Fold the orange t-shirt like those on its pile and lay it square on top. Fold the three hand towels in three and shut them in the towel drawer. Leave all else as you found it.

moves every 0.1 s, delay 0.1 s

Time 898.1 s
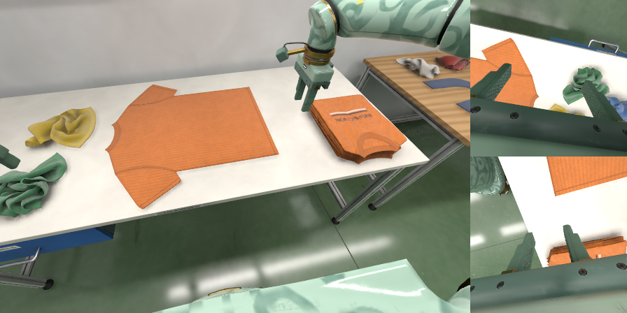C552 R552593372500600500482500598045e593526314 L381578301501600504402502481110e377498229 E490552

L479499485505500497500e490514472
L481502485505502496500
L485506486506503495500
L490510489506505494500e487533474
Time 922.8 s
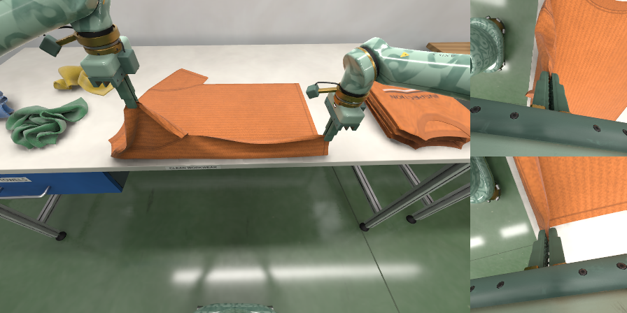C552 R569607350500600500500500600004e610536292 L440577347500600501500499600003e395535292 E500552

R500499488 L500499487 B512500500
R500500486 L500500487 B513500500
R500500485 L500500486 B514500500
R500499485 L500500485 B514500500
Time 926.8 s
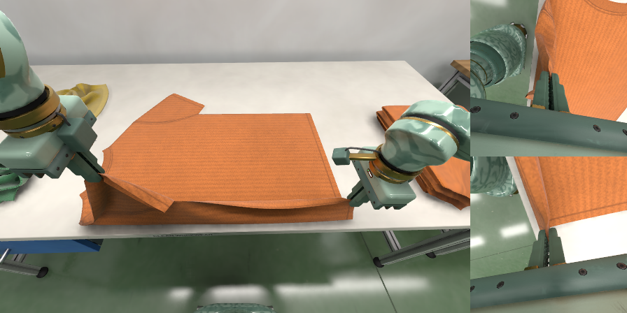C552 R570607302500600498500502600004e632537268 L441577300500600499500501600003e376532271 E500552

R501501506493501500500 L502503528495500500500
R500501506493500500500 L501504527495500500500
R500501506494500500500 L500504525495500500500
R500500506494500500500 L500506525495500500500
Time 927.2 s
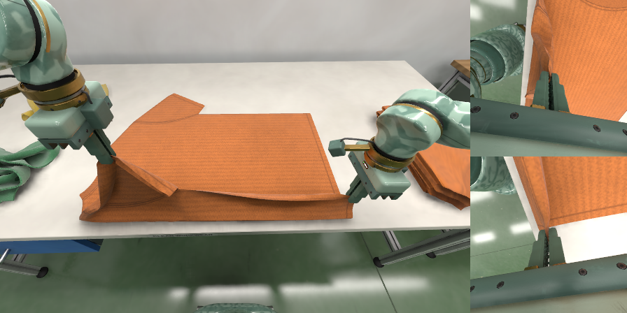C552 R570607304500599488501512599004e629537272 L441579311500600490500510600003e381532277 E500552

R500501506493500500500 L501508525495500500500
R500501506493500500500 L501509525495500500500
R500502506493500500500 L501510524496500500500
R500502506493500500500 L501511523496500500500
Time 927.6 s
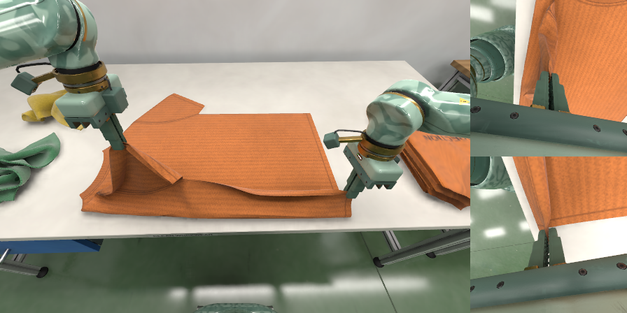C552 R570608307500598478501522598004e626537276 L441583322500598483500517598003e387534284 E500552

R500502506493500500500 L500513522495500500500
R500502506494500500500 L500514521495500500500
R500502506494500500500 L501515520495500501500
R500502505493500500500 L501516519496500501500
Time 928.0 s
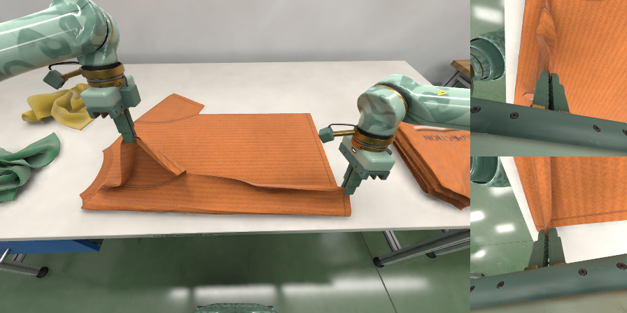C552 R570609310500595469501531595004e623537281 L441589331500597475500525597003e394537291 E500552

R500503505493500500500 L500517519496501500500
R499504505493500500500 L500518518495500500500
R500504505493500500500 L501519516495500500500
R500503505493500500500 L501520515495500500500
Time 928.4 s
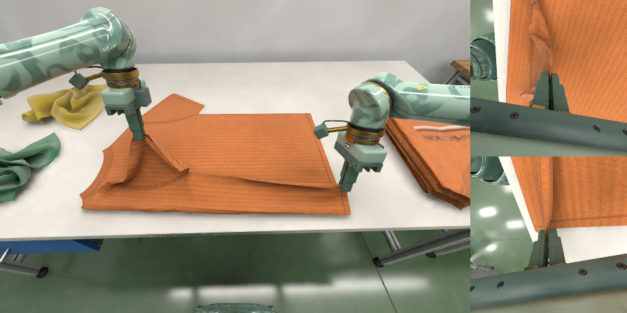C552 R570611312500591459501541591004e618538285 L441596339500595467500533595003e402542296 E500552

R500503504494500500500 L500521513495500500500
R500504504494500500500 L500521512496500500500
R500505503493500500500 L501522511496500500500
R501505504493500500500 L501523510495500500500
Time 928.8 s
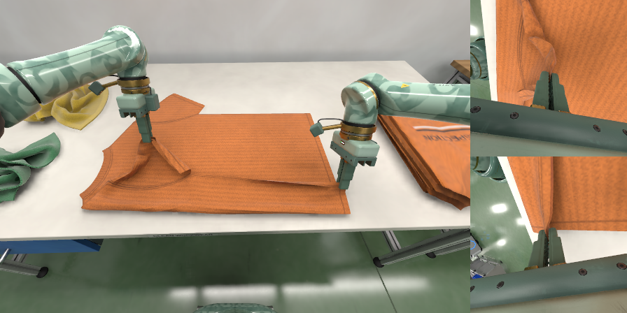C552 R570613314500587450501550587004e614539290 L441606344500592460501540592003e411547301 E500552

R501504504493500500500 L500524508495500501500
R500504503494500500500 L500522505496500501500
R500503501496500500500 L500513503498500500500
L500504501
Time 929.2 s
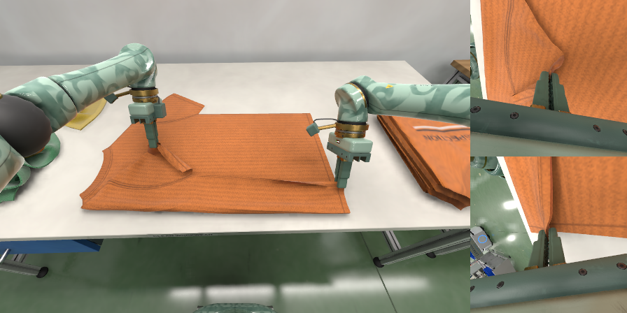C552 R570615315499582443501557582004e610541293 L441614347500589455500545589003e421553303 E500552

L500500499500500500500
hold
hold
hold
hold
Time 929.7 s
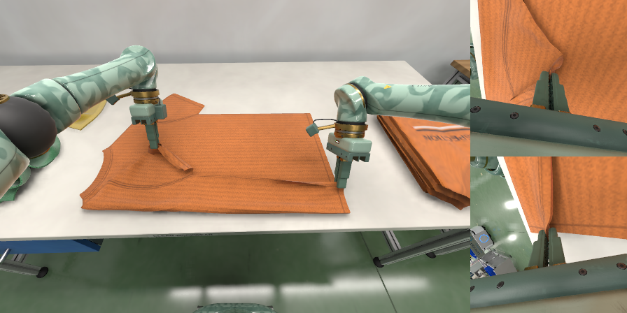C552 R570615315499582443501557582004e609541293 L441614347500589455500545589003e421553303 E500552

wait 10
R500500501499500500500 L500500497499500500500
R500501502 L500502495
R499502502498499500500 L500503493498500500500
R499502503 L500503492498500500500
R500503503498500500500 L500504492497500500500
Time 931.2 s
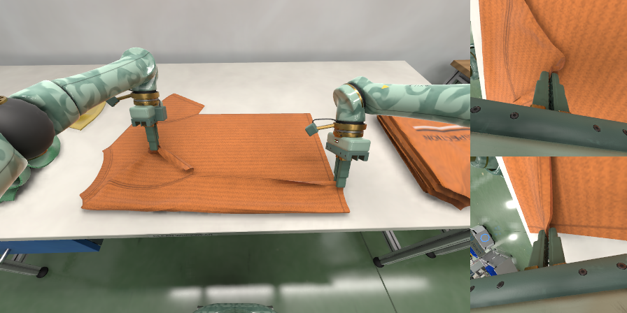C552 R570615316500581441500559581004e607542294 L441615345500588453500547588003e419554303 E500552

R501503503498500500500 L499504492
R501502503498500500500 L500503493498500500500
R500501502 L500502494498500500500
R500501501499500500500 L500501496
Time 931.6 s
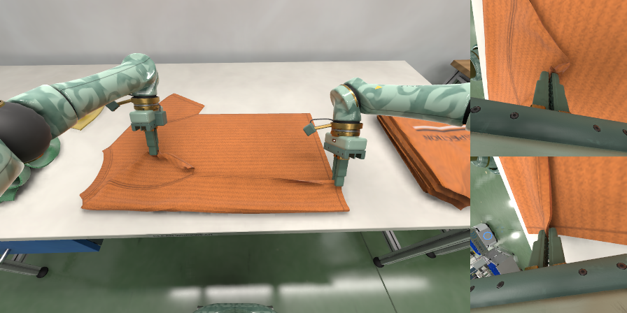C552 R570616318500579439500561579004e605543296 L441617342500587450500550587003e418555302 E500552

hold
hold
hold
hold
L500491494502500500500
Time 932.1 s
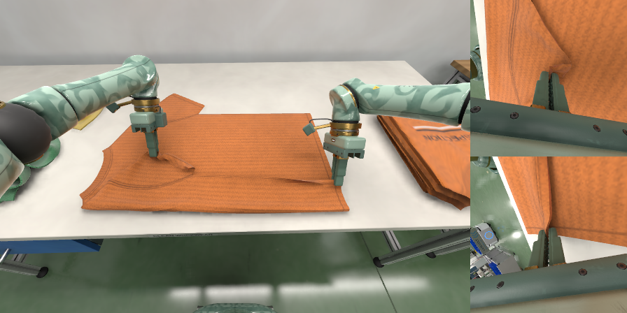C552 R570617318500579438500562579004e605543296 L441617341500586450500550586003e418555302 E500552

L499484488504500500500
L499480485504500500500
L500480485503500500500
L500480485503500500500
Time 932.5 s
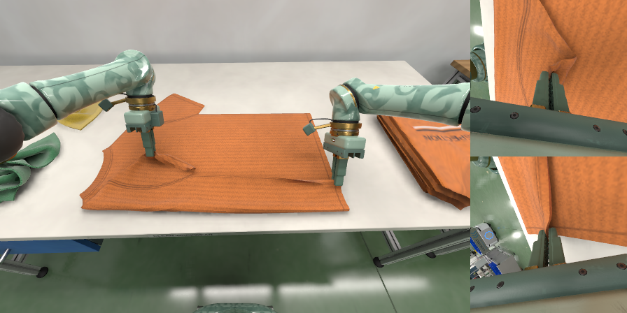C552 R570617318500579438500562579004e605543296 L441611337499589455500545589003e407550299 E500552

L500480484503500499500
L499479482504500499500
L499479479504500500500
L500479478504500500500
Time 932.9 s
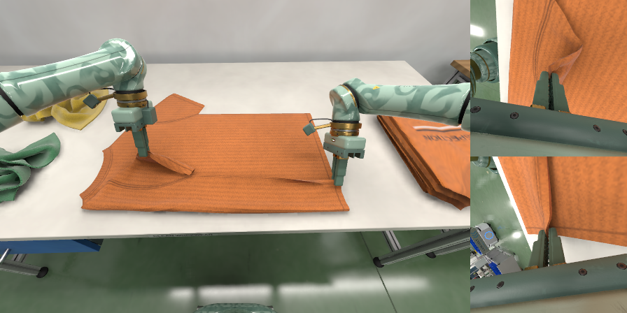C552 R570617318499579438500562579004e605543296 L441603330500592460500540592003e398545293 E500552

L500478477504500500500
L499478477505500500500
L499479477505500500500
L500479477504500500500
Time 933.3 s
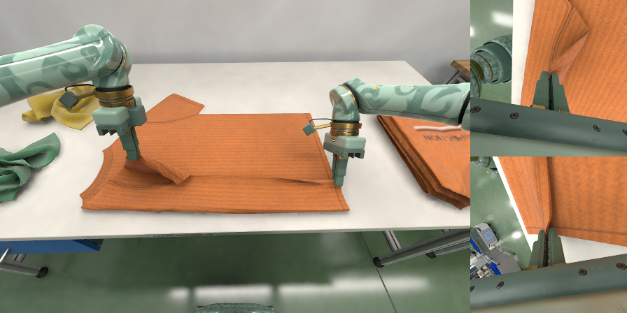C552 R570617318499579438500562579004e605543296 L441594321499595467500533595003e389540287 E500552

L500478478504500500500
L499479478505500500500
L499479477505500500500
L500479477504500500500
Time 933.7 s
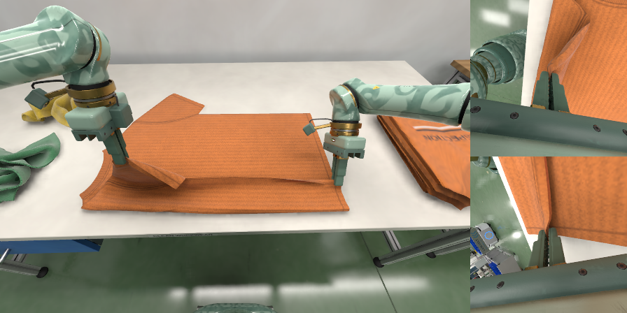C552 R570617318499579438500562579004e605543296 L441586312499597475500525597003e383534281 E500552

L500479477504500500500
L500483477504500500500
L499487475
L499489475502500500500
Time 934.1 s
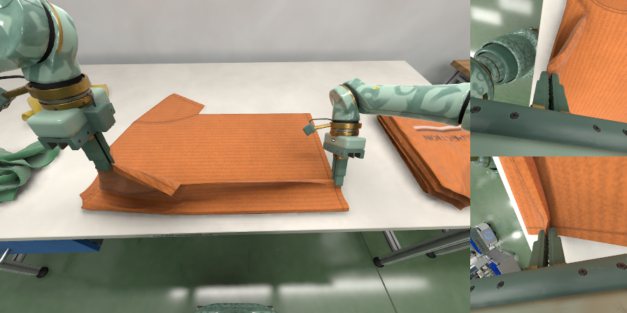C552 R570617318499579438500562579004e605543296 L441578302500598481500519598003e379530275 E500552

L499491477502500500500
L500494485
L500497494
L500499499
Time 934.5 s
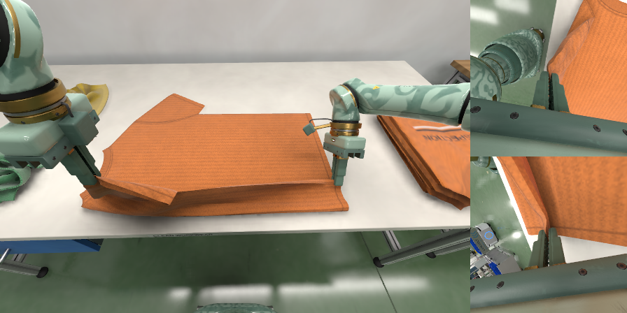C552 R570617318500579438500562579004e605543296 L441575295500598483500517598003e377529272 E500552

hold
hold
hold
L498504507
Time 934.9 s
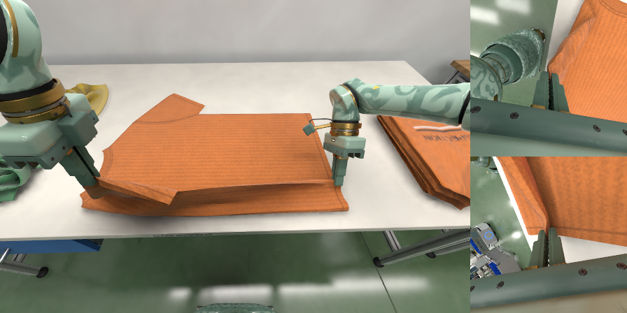C552 R570617318500579438500562579004e605543296 L441575295500598482501518598003e377529272 E500552

L496509515499500500500
R499500499 L495511519498500500500
L495512519498500500500
L497514518497500500500
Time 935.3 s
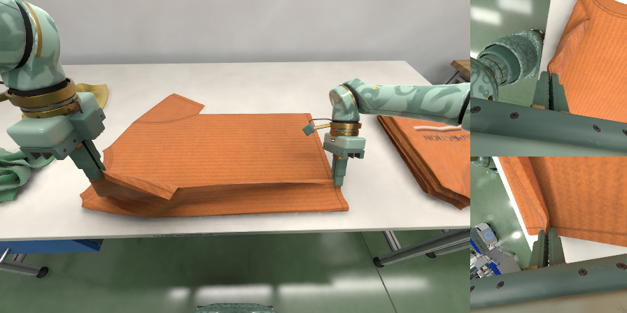C552 R570617318500579438500562579004e605543296 L439579302500598479501521598003e379531274 E500552

L499516518496500500500
L500518519496500500500
R499499500 L501518518496500500500
R499499499 L501517518496500500500
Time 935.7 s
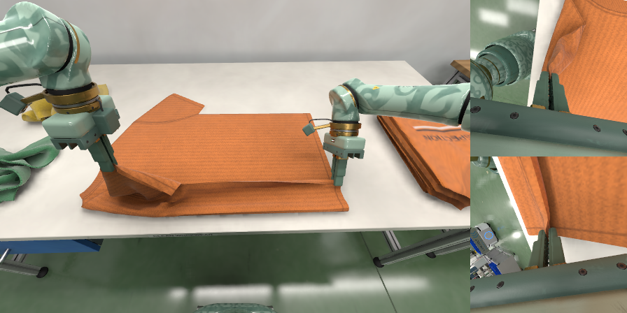C552 R570617318500579438500562579004e605543296 L439587310500596472501528596003e382536280 E500552

L500517518497500500500
L500518518497500500500
R499500499 L500518519496500500500
L500518519496500500500
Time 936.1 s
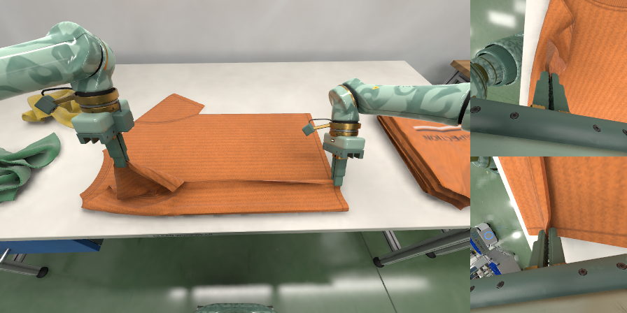C552 R570617318500579439500561579004e605543296 L439595318500594466501534594003e388540285 E500552

R499499499 L500518518496500500500
L500516517496500500500
L500516517496500500500
L500516517496500500500
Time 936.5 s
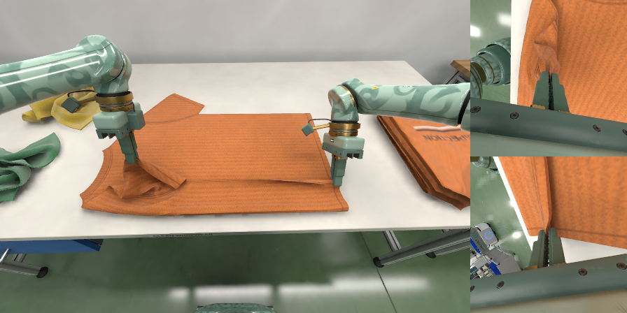C552 R569617318500579439500561579004e605543296 L438602326500591460501540591003e394544291 E500552

R499500499 L500515517496500500500
L501515517496500500500
L501516517496500501500
L501515518496500501500
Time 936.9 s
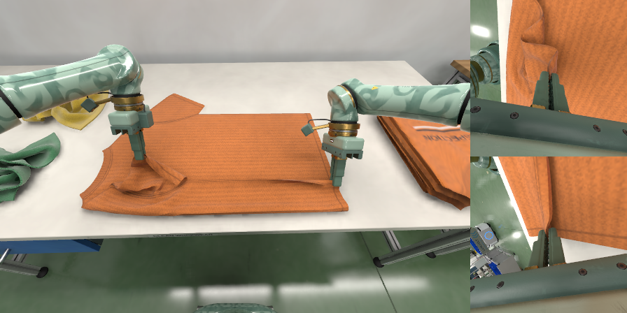C552 R569617318500579439500561579004e605543296 L438609333500588453500547588003e403548297 E500552

L500515518496500500500
L500515517
R499499499 L501513515
L501507510
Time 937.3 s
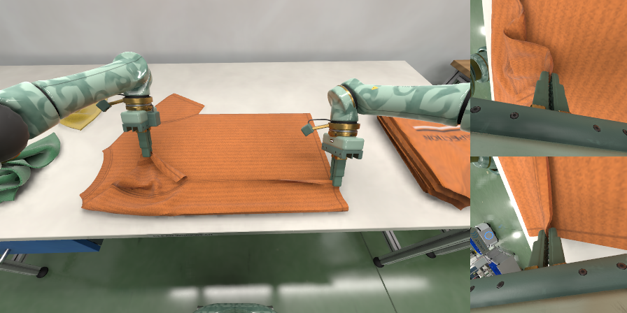C552 R569617318500579438500562579004e605543296 L438616340500586450500550586003e415553301 E500552

L500502504
hold
hold
hold
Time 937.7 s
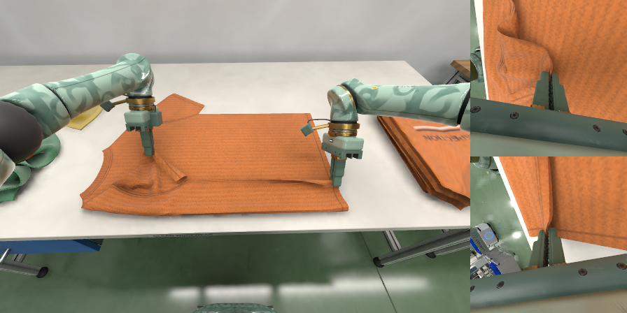C552 R569617318500579438500562579004e604543296 L438616341500587450500550587003e416553302 E500552

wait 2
L499495502
L498490504
L498488505
L498489505
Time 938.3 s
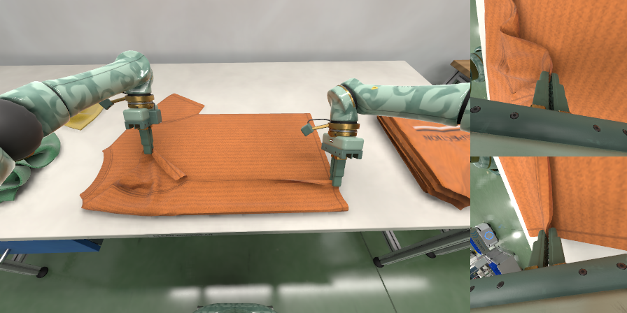C552 R569617318500579438500562579004e604543296 L438614343500587450500550587003e417552302 E500552

L498495506
L499502507499500500500
L499506508
L499506507
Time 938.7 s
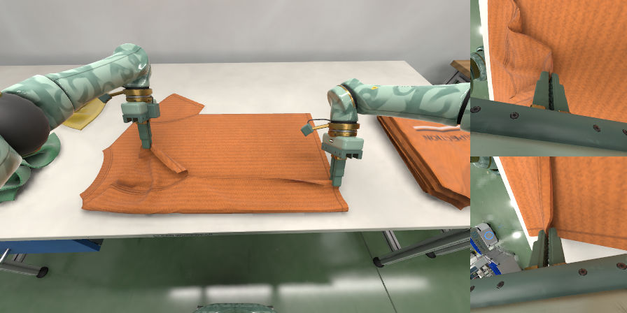C552 R569617318500579438500562579004e605543296 L437613346500586450500550586003e423552304 E500552

hold
hold
hold
hold
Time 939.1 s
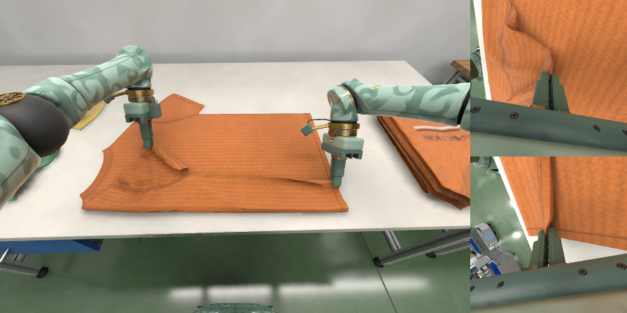C552 R569617318500579438500562579004e605543296 L437614347500587450500550587003e425553304 E500552

hold
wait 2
L502491496501500500500
L504483492502500500500
L504479490503500500500
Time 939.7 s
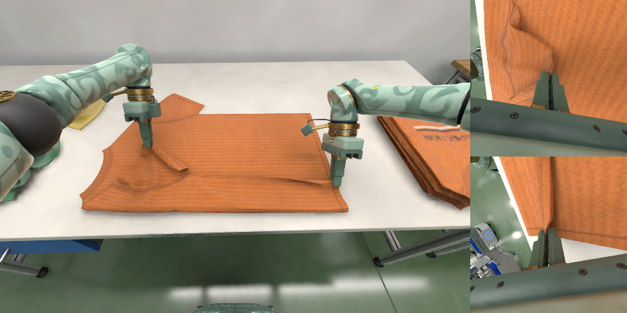C552 R569617318499579438500562579004e604543296 L437611346499587452500548587003e420550303 E500552

L504480489502500500500
L505480490501500500500
L505480489501500499500
L506480488502500499500
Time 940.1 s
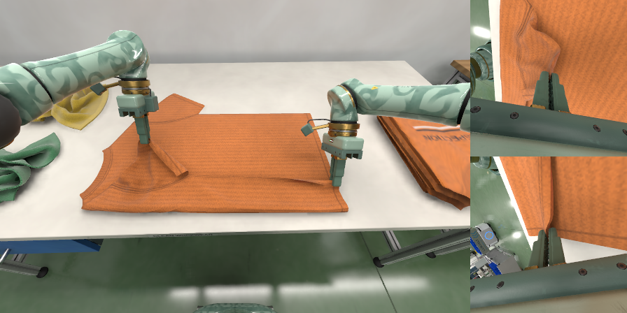C552 R569617318499579438500562579004e604543296 L439603342499589454501546589003e411545301 E500552

L506480487502500500500
L506481487502500500500
L506484489
L504496497
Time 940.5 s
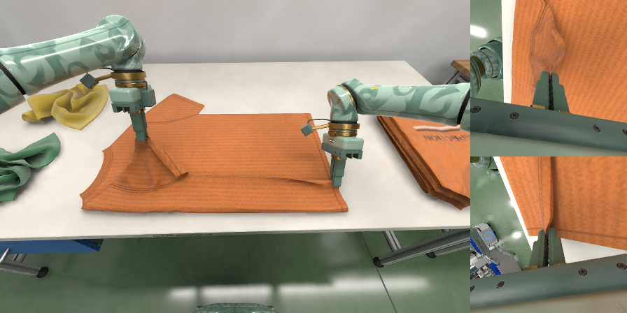C552 R569617318500579438500562579004e604543296 L442595337499591458501542591003e405540298 E500552

L502509505498500500500
L500516510497500500500
L500517511498500500500
L500517510498500500500
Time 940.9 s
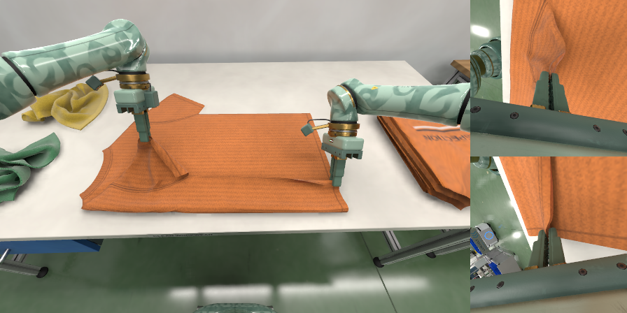C552 R569617318500579438500562579004e605543296 L442600340500589454500546589003e411543301 E500552

L500516509
L500516508499500500500
L499515507499500500500
L499515506499500500500
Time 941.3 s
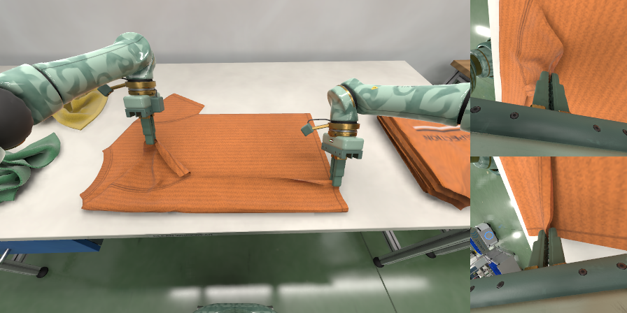C552 R569617318500579438500562579004e605543296 L442608344500588452501548588003e418548303 E500552

L500515506499500500500
L500515506498500500500
L499514506
L499509503
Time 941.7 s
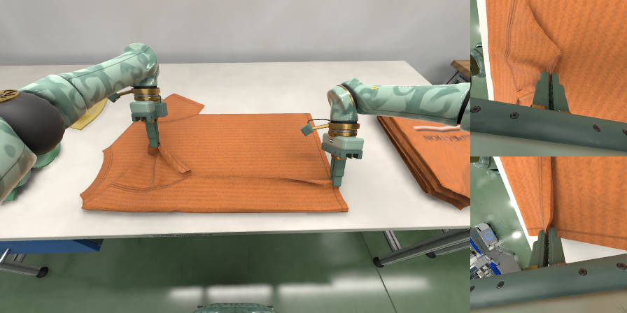C552 R569617318500579438500562579004e604543296 L442614347500586450501550586003e427553305 E500552

hold
hold
hold
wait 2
L501499499
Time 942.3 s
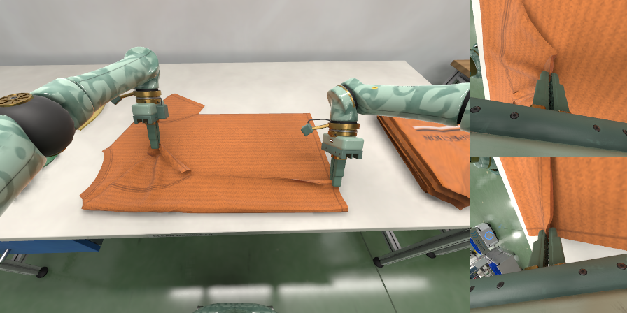C552 R569617318500579438500562579004e605543296 L442615347500587450500550587003e427553305 E500552

hold
hold
hold
R500500499500500500524 L500499499500500500527
hold
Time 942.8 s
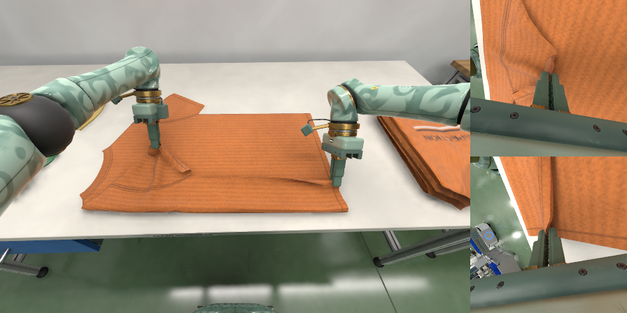C552 R569617318500579438500562579007e605543296 L442615347500587450500550587015e427553305 E500552

hold
R500499500
hold
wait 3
R500500505504500500500 L500500505505500500500
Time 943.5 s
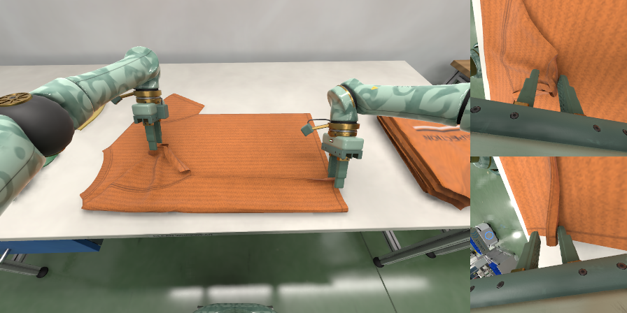C552 R569617318500579438500562579028e604543296 L442615347500587450500550587030e427553305 E500552

R500500511508500500500 L500500511510500500500
R500499513510500500500 L500500514512500500500
R500499513511500499500 L500500514512500500500
R500499514511500500500 L500500514512500500500
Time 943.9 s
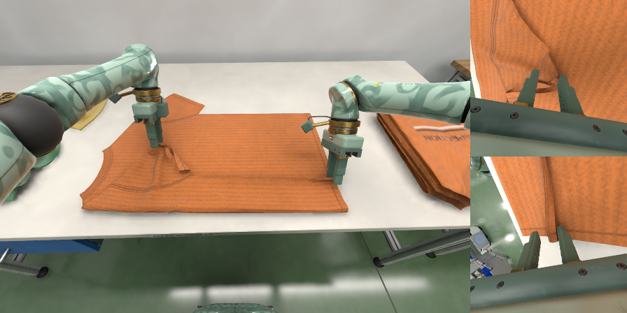C552 R569617322500585448500552585028e606542295 L442615352500593462501538593030e422552304 E500552

R500499514511500500500 L500499514512500500500
R500497515512501500500 L500497515512500499500
R500494516514500500500 L501495516512500499500
R501493517515500500500 L500494517512500500500
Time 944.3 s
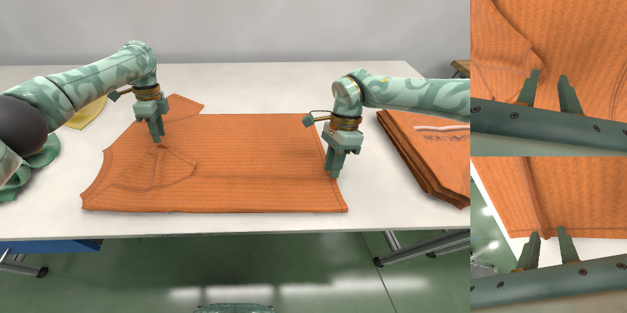C552 R569616329500593463501537593028e609540293 L442615358500598478501522598030e417552302 E500552

R500492517515500500500 L500492516512500500500
R500488513512500500500 L500488510509500500500
R500483509509500500500 L500484504505500500500
R501481508508500500500 L500482502503500500500
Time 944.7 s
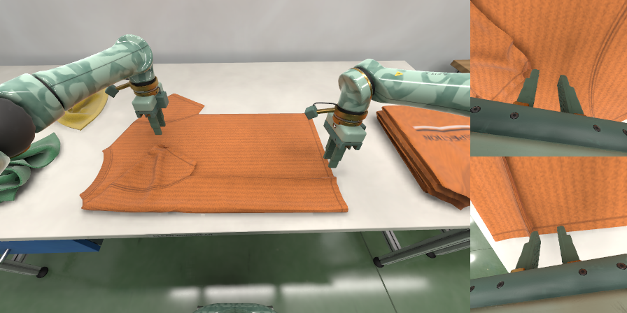C552 R569612335500598481500519598028e613538290 L442611364499600493501507600030e414549301 E500552

R500481508507500500500 L500482501503500500500
R500480509507500500500 L500482501503500499500
R500481508507500500500 L500482500503500499500
R500481508507500500500 L500482500503500500500
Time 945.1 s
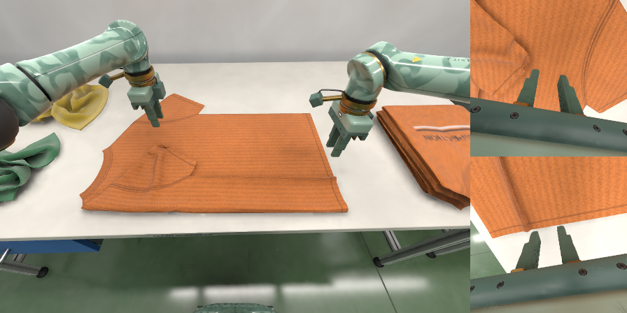C552 R569604339500600492501508600028e615534288 L442603364500600497501503600030e411546300 E500552

R500482507507500500500 L500483501
R500488505 L500489500501500500500
hold
hold
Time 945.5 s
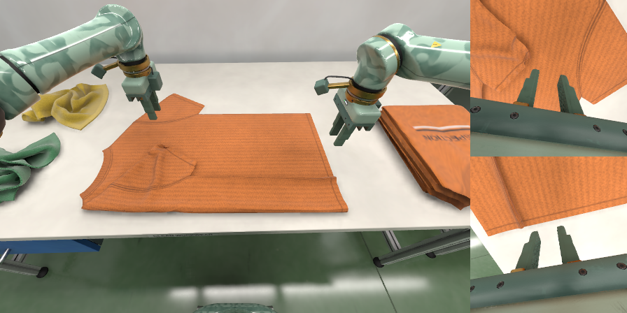C552 R569598342500600500501500600028e616532288 L442598365500600500501500600030e409544300 E500552

R500499499
hold
hold
hold
R500499499
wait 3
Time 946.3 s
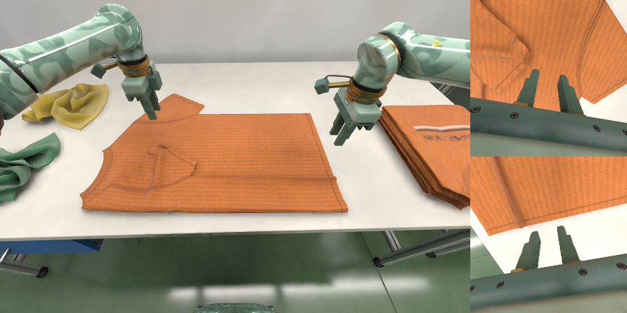C552 R569598341500600500501500600028e616532287 L442598365500600500501500600030e410544300 E500552

R500502499 L500503500e500506501
R500510500e501512502 L500511500e499518502
R500519500e503522504 L500520500e497529503
R500524500e504527505 L499524501e495533504
